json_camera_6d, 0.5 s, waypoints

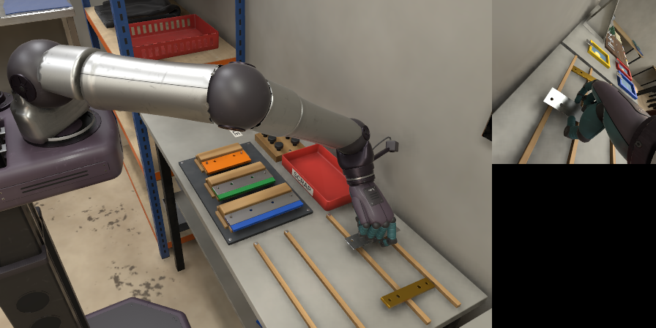R 282 164 902, 0 79 61, 42 55 -72, 17, tips 17 24 107, 18 68 107, 7 44 65, -10 41 58, -22 41 52. Base. Camera 1552, 0 -79 -61
{"arm": {"position": [0.282, 0.164, 0.902], "rotation": [0.907, -0.259, 0.332, 0.421, 0.555, -0.718], "gripper": 0.017, "thumb": [0.017, 0.024, 0.107], "index": [0.018, 0.068, 0.107], "middle": [0.007, 0.044, 0.065], "ring": [-0.010, 0.041, 0.058], "little": [-0.022, 0.041, 0.052]}, "base": [0.000, 0.000, 0.000]}

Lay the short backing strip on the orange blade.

{"arm": {"position": [0.197, 0.088, 0.933], "rotation": [0.903, -0.266, 0.336, 0.429, 0.586, -0.688], "gripper": 0.014, "thumb": [0.017, 0.024, 0.105], "index": [0.018, 0.064, 0.106], "middle": [0.007, 0.044, 0.064], "ring": [-0.011, 0.042, 0.058], "little": [-0.021, 0.041, 0.053]}, "base": [0.000, 0.000, 0.000]}
